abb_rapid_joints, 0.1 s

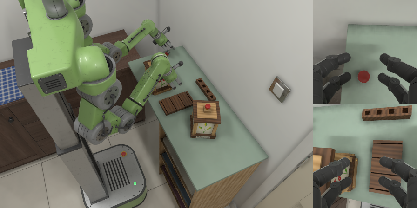R joints -30 -26 64 80 146 107 -99, 487 39 181, 42 25 -87, 13 -97 -22, 47, tips 18 -31 147, 18 31 146, -18 31 146, -18 -31 146. L joints 27 5 36 56 38 -77 83, 636 408 72, 57 1 -82, 2 -100 0, 46, tips 18 31 147, 18 -31 146, -18 -31 147, -18 31 146. Torso joints 825. Base. Camera 45 -779 1188, 23 56 -80, 92 -39 -1
T_ROB_R: MoveAbsJ [-29.9,-25.9,63.7,80.2,146.4,107.2,-98.8], vmax, fine, tool0;
T_ROB_R: g_MoveTo 46.8;
T_ROB_R: Set_thumb [18.4,-31.4,146.7];
T_ROB_R: Set_index [18.4,31.4,146.4];
T_ROB_R: Set_middle [-18.4,31.1,146.4];
T_ROB_R: Set_ring [-18.4,-31.1,146.4];
T_ROB_L: MoveAbsJ [26.8,5.0,35.8,55.7,37.6,-76.7,83.1], vmax, fine, tool0;
T_ROB_L: g_MoveTo 45.8;
T_ROB_L: Set_thumb [18.4,31.0,146.9];
T_ROB_L: Set_index [18.4,-30.8,146.2];
T_ROB_L: Set_middle [-18.4,-31.1,146.5];
T_ROB_L: Set_ring [-18.4,30.8,146.3];
Set_torso [824.8];
Set_base [0.0,0.0,0.0];

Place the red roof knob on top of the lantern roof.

T_ROB_R: g_MoveTo 47.0;
T_ROB_R: Set_middle [-18.4,31.4,146.4];
T_ROB_R: Set_ring [-18.4,-31.4,146.5];
T_ROB_L: MoveAbsJ [26.8,5.4,35.1,55.2,37.4,-75.7,82.4], vmax, fine, tool0;
T_ROB_L: g_MoveTo 46.9;
T_ROB_L: Set_thumb [18.4,31.3,146.9];
T_ROB_L: Set_index [18.4,-31.7,146.8];
T_ROB_L: Set_middle [-18.4,-31.8,146.6];
T_ROB_L: Set_ring [-18.4,31.8,146.5];
Set_base [0.1,0.1,0.0];
